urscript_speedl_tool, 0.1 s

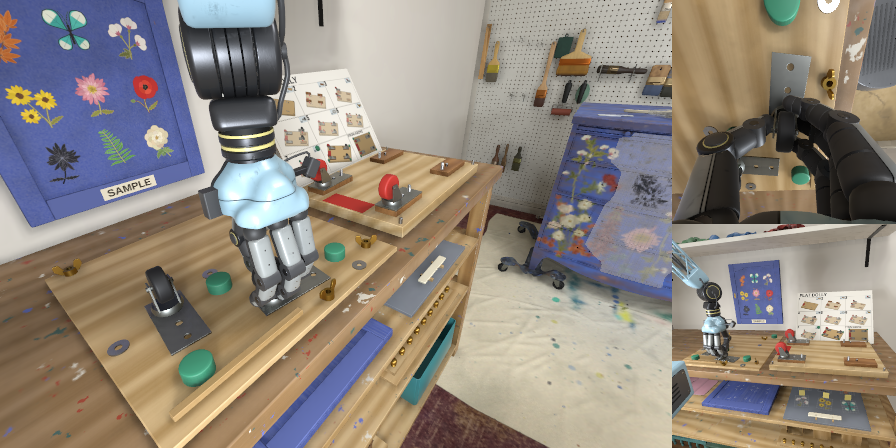R -102 276 350, -1 100 0, 71 1 -71, 24, tips 0 -24 175, 30 7 177, 0 24 178, -30 10 177. Base. Camera 321, -2 48 88, 100 4 0

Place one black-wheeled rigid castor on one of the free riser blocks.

speedl(in_tool([0.000, 0.000, 0.000, 0.00, 0.00, 0.00]), a=5)
rq_move(239)
set_thumb([0.000, 0.013, 0.000])
set_index([0.000, -0.013, 0.000])
set_middle([0.000, -0.013, 0.001])
set_ring([0.000, -0.009, 0.001])
set_base([0.000, 0.000, 0.00])
